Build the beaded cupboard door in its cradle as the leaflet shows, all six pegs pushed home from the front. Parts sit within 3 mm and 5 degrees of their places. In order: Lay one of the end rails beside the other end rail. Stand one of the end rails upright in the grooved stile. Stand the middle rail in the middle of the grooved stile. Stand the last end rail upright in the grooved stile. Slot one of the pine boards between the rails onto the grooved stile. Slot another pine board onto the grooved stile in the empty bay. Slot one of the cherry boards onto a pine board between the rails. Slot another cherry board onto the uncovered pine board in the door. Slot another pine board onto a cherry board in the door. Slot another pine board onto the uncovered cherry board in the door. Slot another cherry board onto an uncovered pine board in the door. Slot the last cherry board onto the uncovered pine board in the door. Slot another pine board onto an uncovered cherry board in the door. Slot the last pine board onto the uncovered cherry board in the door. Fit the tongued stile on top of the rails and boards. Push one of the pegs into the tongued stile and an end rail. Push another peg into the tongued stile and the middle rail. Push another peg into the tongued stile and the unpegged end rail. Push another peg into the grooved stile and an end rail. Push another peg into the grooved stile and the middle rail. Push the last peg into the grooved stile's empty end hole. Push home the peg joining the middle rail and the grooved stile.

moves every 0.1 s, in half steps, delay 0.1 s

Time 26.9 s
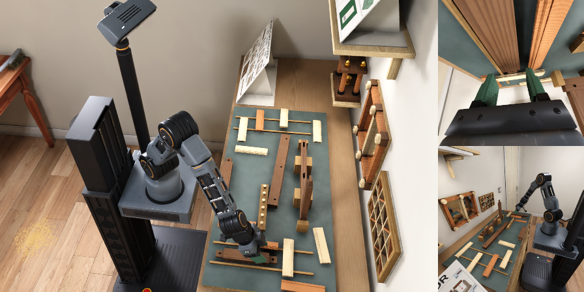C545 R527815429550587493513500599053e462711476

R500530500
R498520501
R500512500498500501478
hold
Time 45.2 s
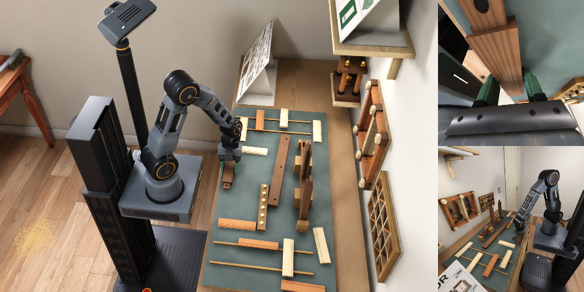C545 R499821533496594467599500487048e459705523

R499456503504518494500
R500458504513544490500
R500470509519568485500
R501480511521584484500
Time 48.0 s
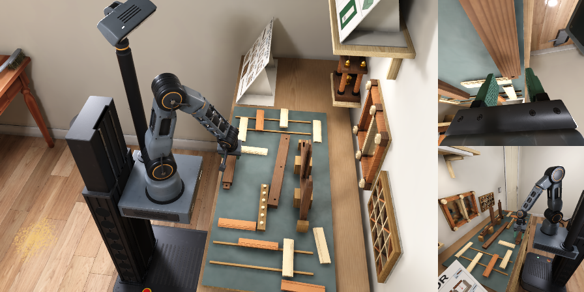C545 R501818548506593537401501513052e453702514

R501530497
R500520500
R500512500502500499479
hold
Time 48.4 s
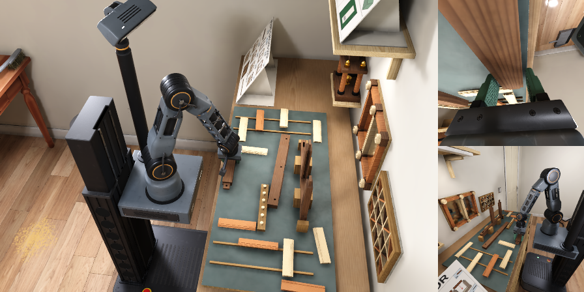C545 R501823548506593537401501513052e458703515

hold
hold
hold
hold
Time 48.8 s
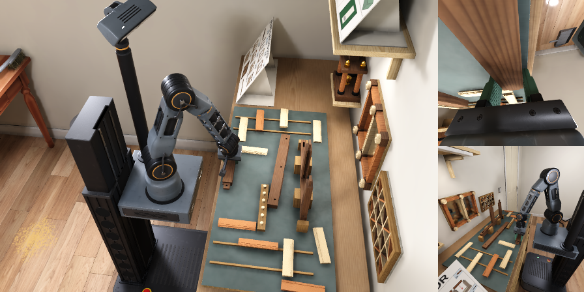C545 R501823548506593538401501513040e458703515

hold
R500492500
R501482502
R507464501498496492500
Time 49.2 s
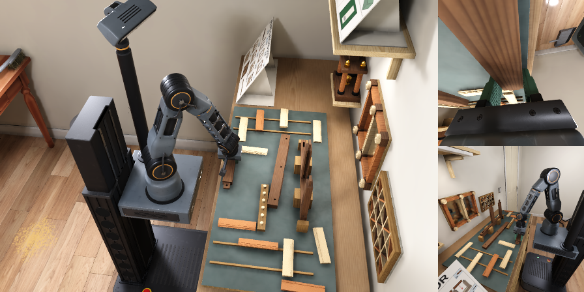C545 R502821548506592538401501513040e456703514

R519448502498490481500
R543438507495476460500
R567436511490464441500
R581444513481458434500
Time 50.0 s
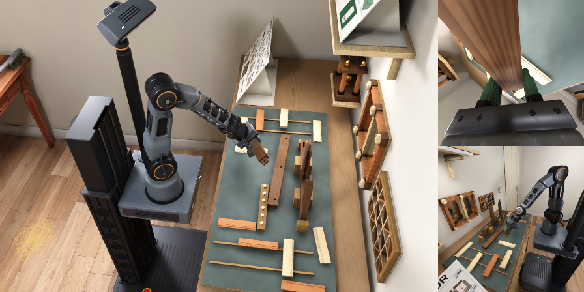C545 R532798552558577527438563453040e448701513

R579474510456474456500
R567480507460480466500
R565482508461482467500
R585482507448482462500
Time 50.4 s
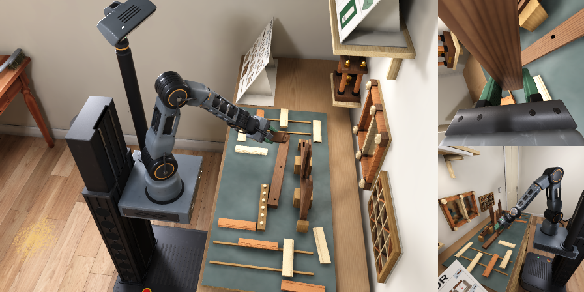C545 R548793554575565516467557425040e456703518

R603480508430482457500
R610488505423486461500
R607496504428492467500
R584504501445498477500
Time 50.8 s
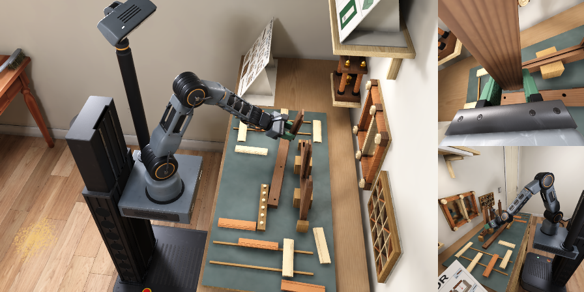C545 R572790556590544495487514402040e471712528

R555508499467502486500
R527506496484502494500
R508504498
hold
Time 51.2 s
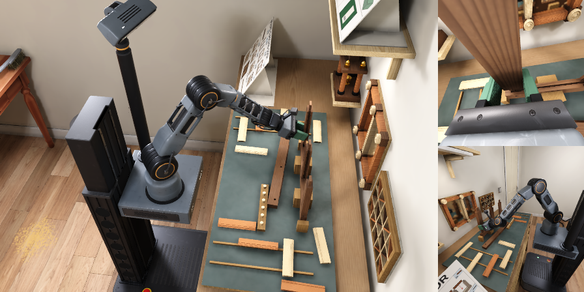C545 R579792555592537487487499401040e477717531

hold
R499504498
R499508498
R499512498
R499514498
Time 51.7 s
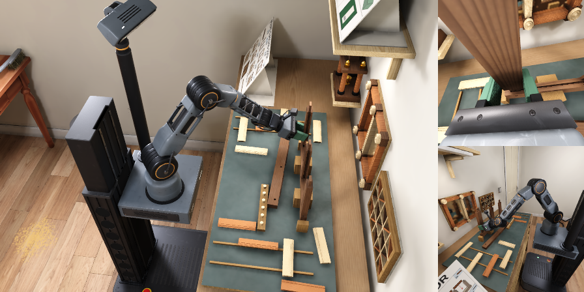C545 R579793555592537487487499401040e478718531

R499514498
R500514500
R498512501
R500510500
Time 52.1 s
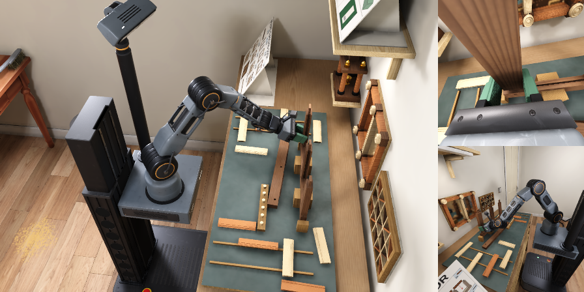C545 R579796555592537487487499401040e479719532

hold
hold
hold
hold
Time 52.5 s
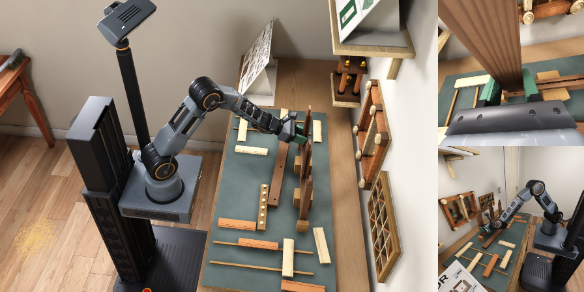C545 R579797555592537487487499401040e480719532

hold
R500504500
R500512500
R500518500
R500522500500498500500
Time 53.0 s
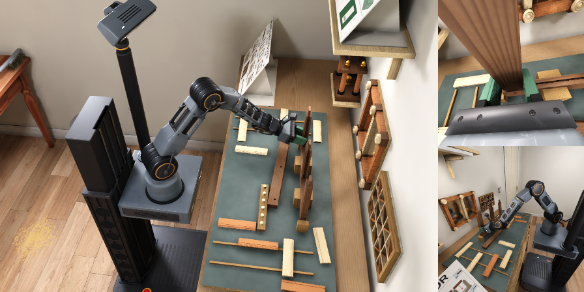C545 R579799555592537487487499401040e481720533

R500518500
R500512500500500500513
R500506500
hold
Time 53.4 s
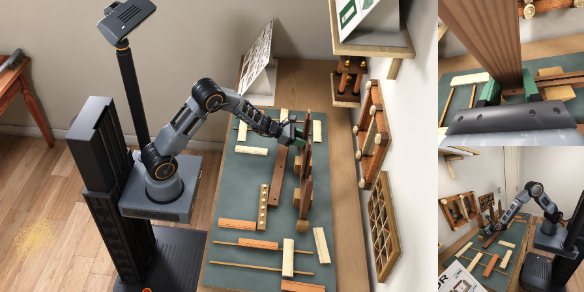C545 R579801555592536488487499401040e482722533

hold
hold
hold
hold
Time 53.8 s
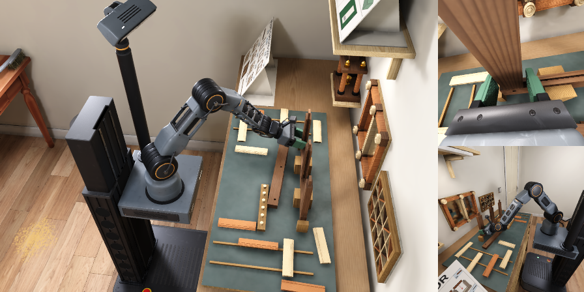C545 R579802555592537488487499401053e482722533

R496496500
R489492501
R478486504
R464480508499498503500
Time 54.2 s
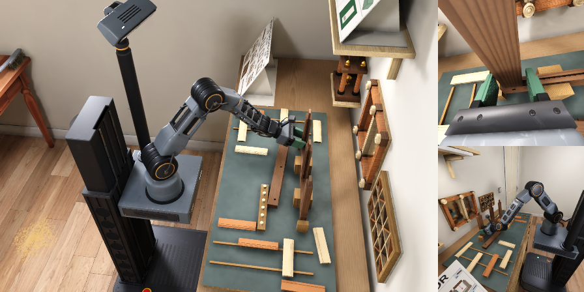C545 R577801555592537488487499401053e481721533

R448480515499488507500
R436482523498476514500
R429488533495460522500
R425496543491448528493
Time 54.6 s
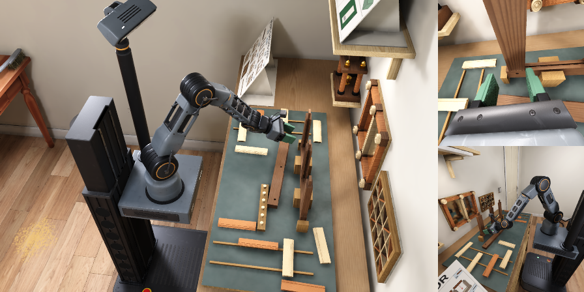C545 R563797561589546504506497400053e470711529

R422506547486444533500
R421510549485442533500
R422512551483440534500
R422514551478438534500
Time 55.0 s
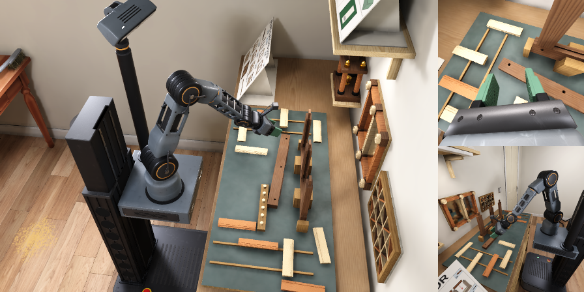C545 R548798570570565529543493410047e462707524

R421518549473438532500
R422518547469438529500
R424520546465438529500
R425526543461438529500
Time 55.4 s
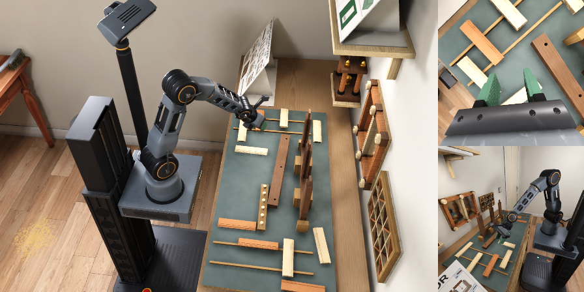C545 R529803582532588536584491447046e459706525

R431534536458440528500
R439538530460448523500
R456536520468462517500
R476528511479478512500
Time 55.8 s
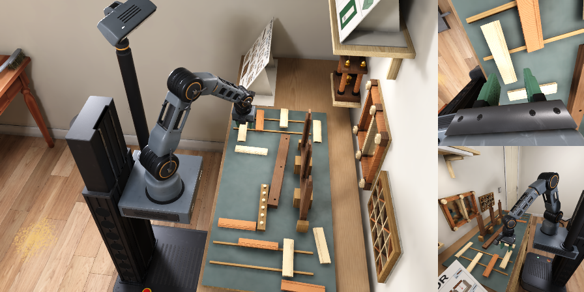C545 R515810589505599515599497484046e463710535

R491516504490490507500
hold
hold
hold
R500508500
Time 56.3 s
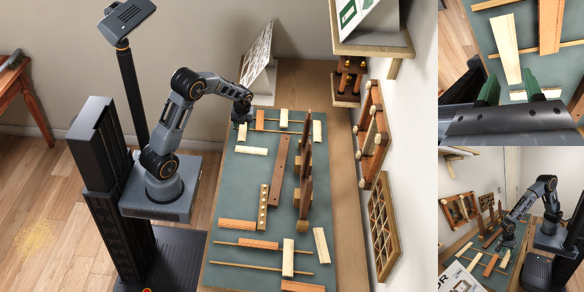C545 R514812589502599511599499489046e465712537

R500518500
R501530502
R501538502
R501538502
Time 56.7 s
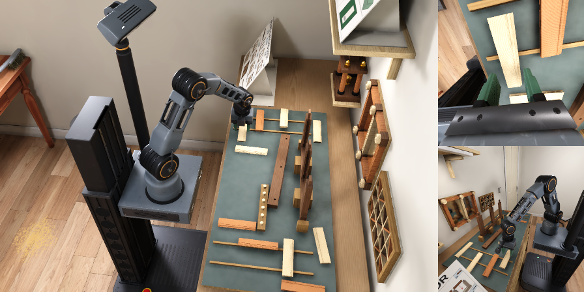C545 R514816590502599511599500488046e466713538

R500532500
R500520500
R500512500500500500481
hold
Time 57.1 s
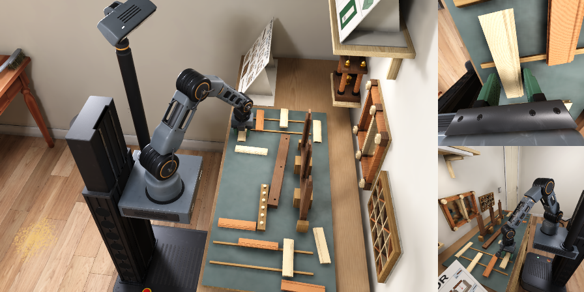C545 R514824590502599511599500488046e469716541

hold
hold
hold
hold
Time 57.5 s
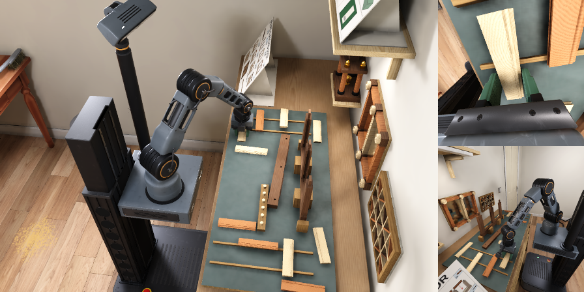C545 R514824590502599511599499489036e469717541

hold
R499492498
R501480497502502499500
R505456497506510495500
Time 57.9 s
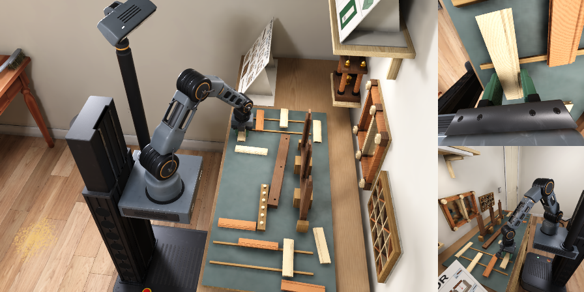C545 R514823590502599511599499488035e468715540

R512434492512520492500
R525420482525542486500
R538414474538566482500
R547416463547578483500
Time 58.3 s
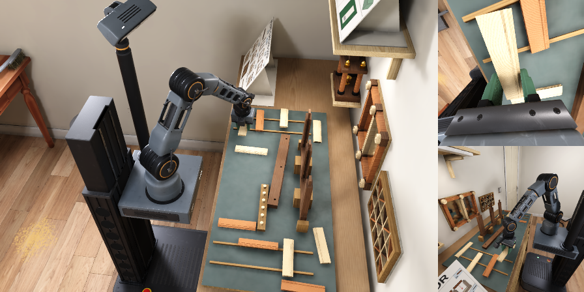C545 R519808587515596524593495464035e459707529

R553420458550584484500
R558424454554586484500
R559426451557584485500
R562426447560580486500
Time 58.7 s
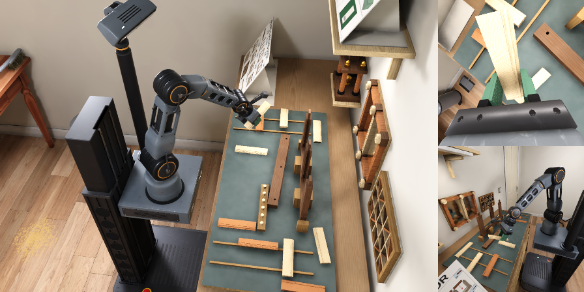C545 R531790577547579540552512416035e449701517

R563428445563578484500
R564430442565574483500
R565432439566570481500
R568432438571568478500
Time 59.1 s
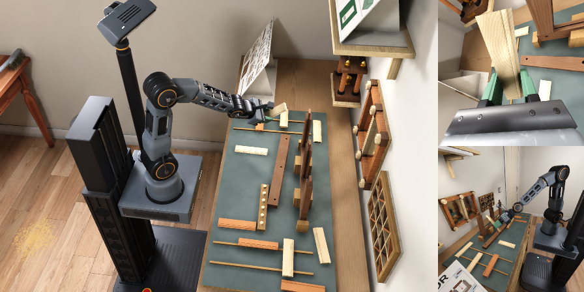C545 R544773565578551536504552415035e444700512

R570432437575564477500
R575434437575562472500
R580440435575558468500
R584458437566552467500
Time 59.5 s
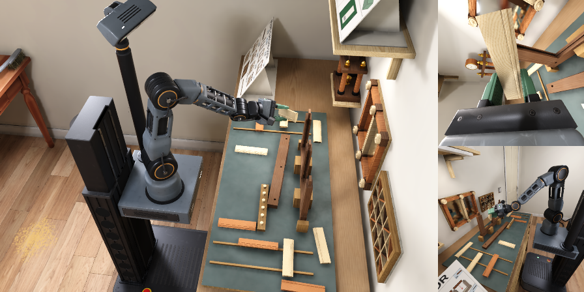C545 R560758550597519512487591461035e450701514

R584476444555544470500
R567494463536528479500
R544508480517514490500
R521508493505506496500
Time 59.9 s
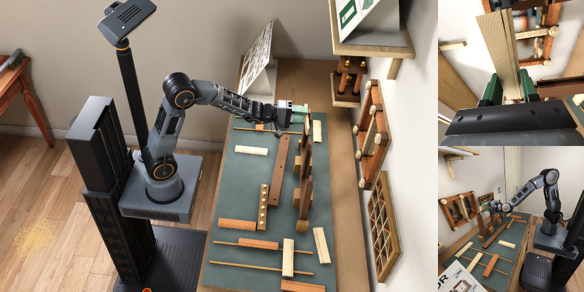C545 R575754540599501489499600497035e461705518

hold
hold
R501500502
hold
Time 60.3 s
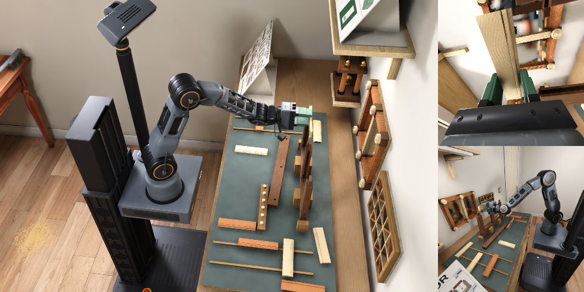C545 R577755539599499487501600499035e464706519

R501504502
R500508500
R500516500
R503524501
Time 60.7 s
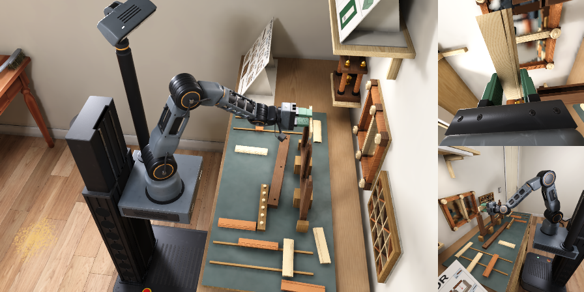C545 R577756539599499487501600499035e464706519

R501528502501502502500
R500528500
R500524500500500500500
R500520500
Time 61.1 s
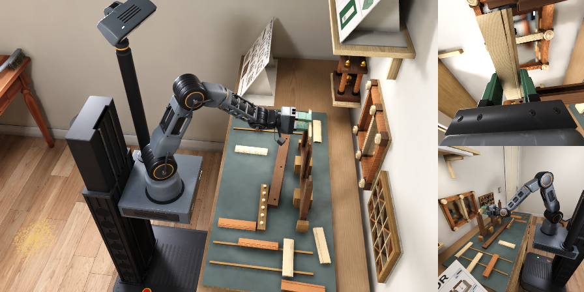C545 R578763539599500486500600500035e468708521

R500514500
R500512500
R500510500
R500506500
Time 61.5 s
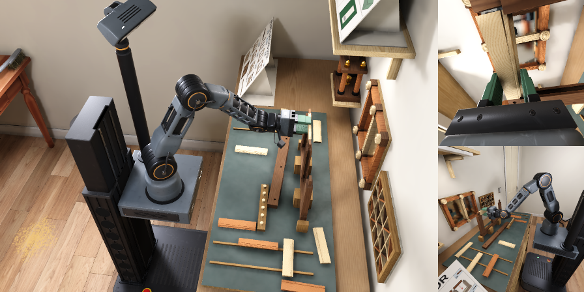C545 R578765539599500486500600500035e469709522

R500502500
hold
hold
R500508500
R500520500
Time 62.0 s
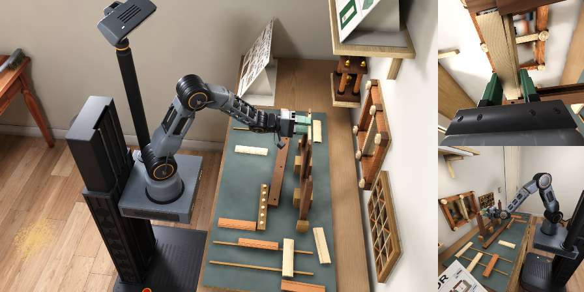C545 R578766539599500486500600500035e470710522

R500536500
R500548500
R502556499
R502560499
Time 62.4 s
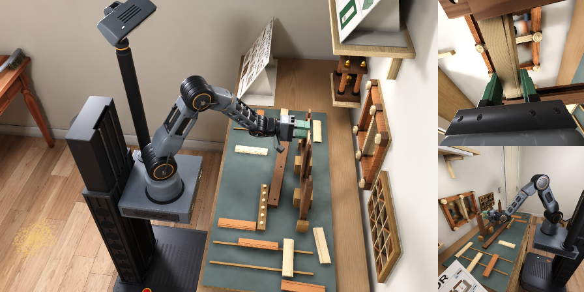C545 R578775540599500486500600500035e476714524

R500562500
R500560500
R500560500
R500558500
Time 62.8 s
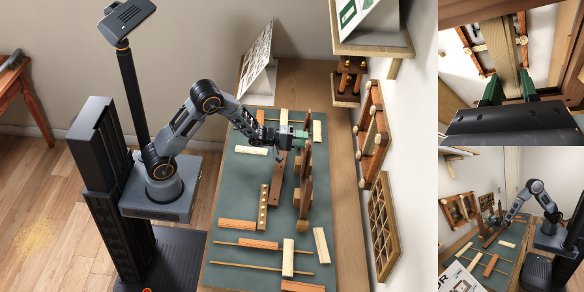C545 R578788540599500486500600500035e483721528

R500552500
R500542500
R500526500
R500514500500500500510
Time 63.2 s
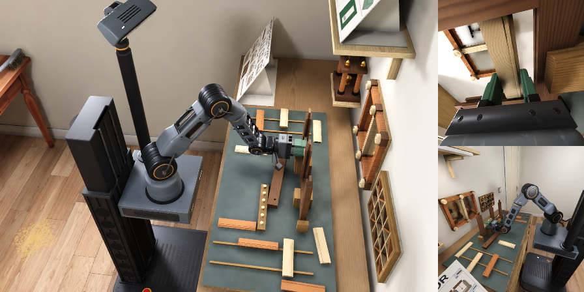C545 R578799539599500486500600500035e488726530

R500504500500500500504
R498500501
R494500501
R485504500
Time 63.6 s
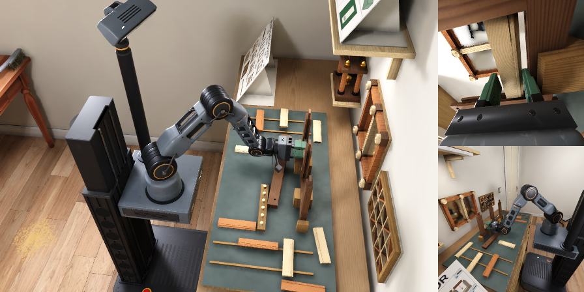C545 R578799540599499486501600500044e489727530

R468500502499498503500
R447500496499498507500
R437500474499498518500
R438500447499498531500
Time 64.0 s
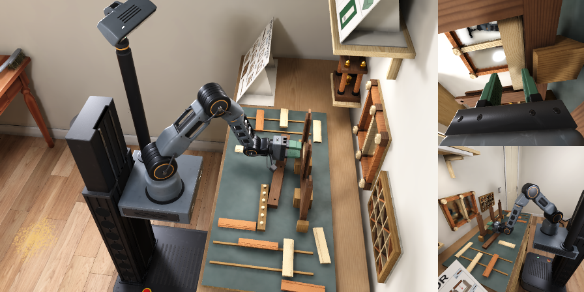C545 R569800539599504487496600499039e483721529

R450498420500500539500
R463500405503502545507
R473502398505504544500
R478500395506504541500
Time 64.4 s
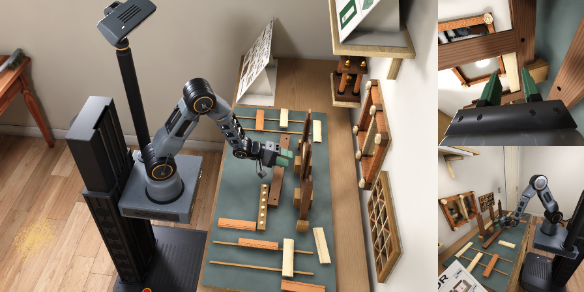C545 R559800521593533488466594500039e470708515

R486500397505506540500
R487500396504506538500
R490500397504506538500
R492500396507506539500
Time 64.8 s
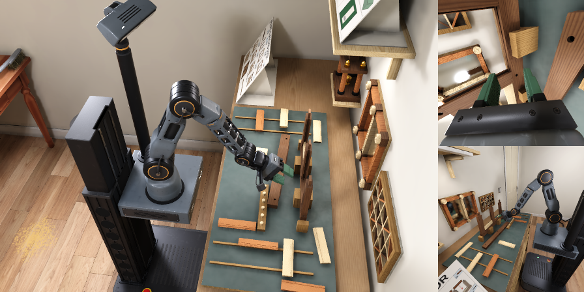C545 R556800500581557486444582505046e463705507

R493502398507504539500
R492502396505502540500
R492504396505500540500
R493506393507500539500
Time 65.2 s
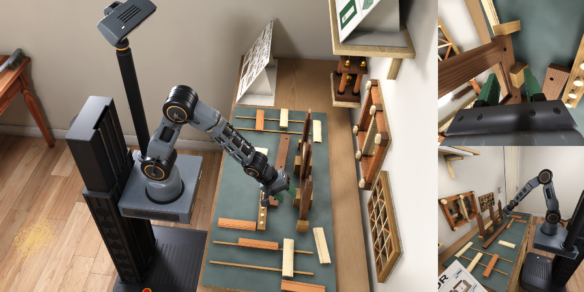C545 R554800475558581487420559510046e463705497

R494508397507500539500
R493508400508498541500
R494512401508498541500
R494518406507498539500
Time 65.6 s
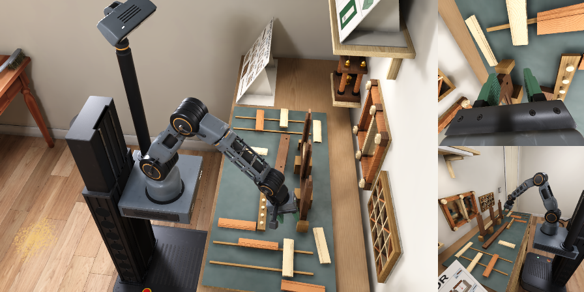C545 R552802452531595493406532512046e473713486

R494530415506498537500
R494538426506500532500
R495538447506500523500
R497532470504500514500
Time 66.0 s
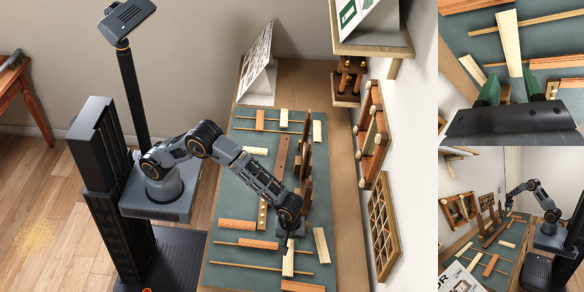C545 R551809433505600499401505512046e483726475

R499518487501500506500
hold
hold
hold
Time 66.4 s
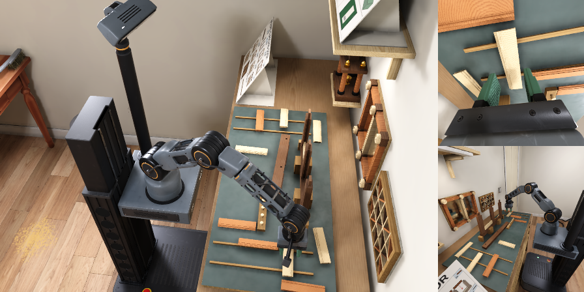C545 R550812431501600500401501512046e485728473

hold
R503508501
R500518500500502500500
R500530500
R500536500
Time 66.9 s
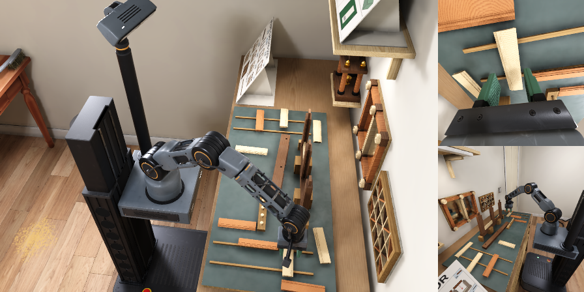C545 R551815431501600500401501513046e486730473

R500536500
R500530500
R498522501
R500512500500502500481
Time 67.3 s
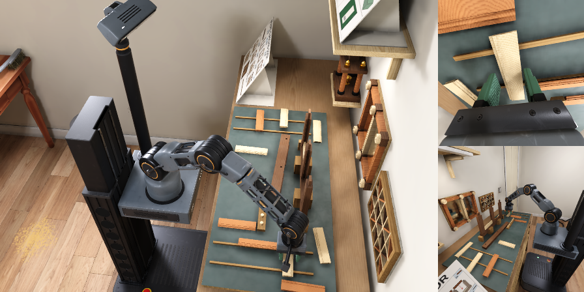C545 R551822431501600500401501513046e488732472

R500504500
hold
hold
hold
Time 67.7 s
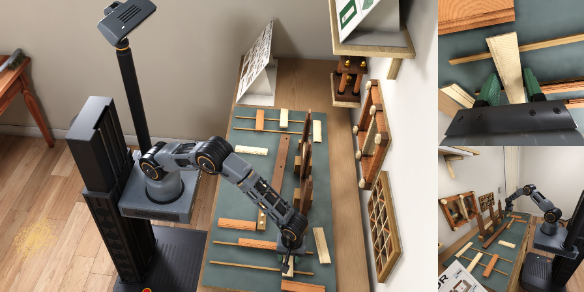C545 R551823431501600500401501514046e488733471

hold
hold
hold
hold
R500492500
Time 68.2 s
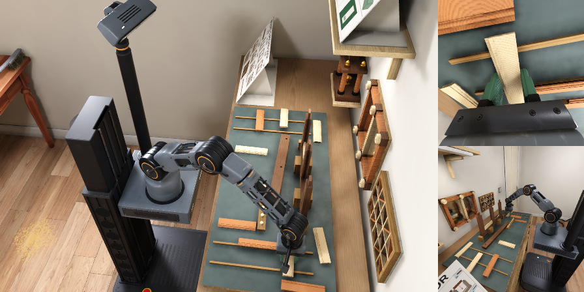C545 R551823431501600500401501513035e488733471

R500478500499498498500
R500454500495492494500
R502432504491482489500
R503412512482460480500
